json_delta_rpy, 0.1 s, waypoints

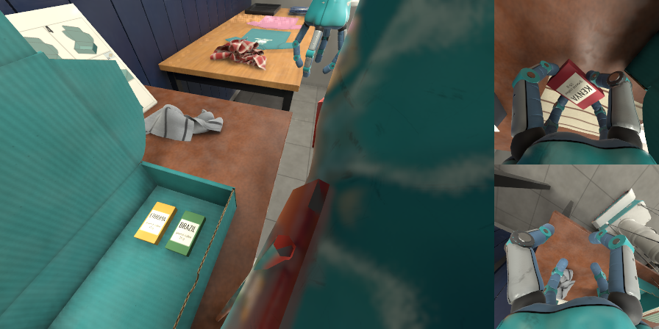R 212 -516 184, 1 0 -100, -2 100 0, 78, tips 0 -49 123, 33 0 123, 0 43 123, -30 0 123. L 455 224 112, -1 0 -100, -9 -100 0, 40, tips 0 27 123, 41 0 123, 0 -26 123, -42 0 123. Base. Head -58 52. Camera 116 -64 349, 33 -52 -79, -85 -53 0

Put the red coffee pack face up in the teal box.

{"right": {"position": {"x": 0.4, "y": -0.4, "z": 0.2}, "rotation": {"roll": 0.0, "pitch": -0.1, "yaw": 0.0}, "thumb": {"thumb_x": 0.0, "thumb_y": -0.9, "thumb_z": 0.5}, "index": {"index_x": -0.4, "index_y": 0.0, "index_z": 0.0}, "middle": {"middle_x": 0.0, "middle_y": -0.3, "middle_z": 0.0}, "ring": {"ring_x": 0.1, "ring_y": 0.0, "ring_z": -0.6}}, "left": {"position": {"x": -0.2, "y": 2.3, "z": 6.3}, "rotation": {"roll": 0.0, "pitch": -0.1, "yaw": 0.7}, "grip": 0.20, "thumb": {"thumb_x": 0.0, "thumb_y": -9.1, "thumb_z": -2.7}, "index": {"index_x": -12.9, "index_y": 0.0, "index_z": -1.9}, "middle": {"middle_x": 0.0, "middle_y": 14.2, "middle_z": -5.4}, "ring": {"ring_x": 12.0, "ring_y": 0.0, "ring_z": -1.7}}, "base": {"forward": 0.1, "left": 0.0, "turn_left": 0.0}, "head": {"pan": 0.2, "tilt": 0.0}}
